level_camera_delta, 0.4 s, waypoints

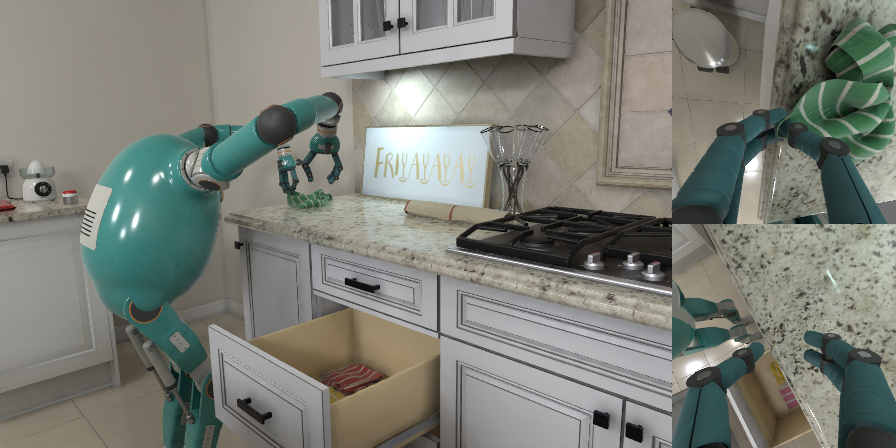R -53 170 1662, -16 91 38, 97 7 24, 44, tips 0 -31 146, 12 30 147, -12 30 147. L -192 282 2230, 15 98 -14, 70 -21 -68, 0, tips 0 1 144, 12 -5 146, -12 -7 145. Base. Camera 1242, -1 19 98, 100 3 0

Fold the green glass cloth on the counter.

R500500500500500500501t500500500i500500500m500500500 L514455478498492498500t500478485i500520489m500518491 B500500500
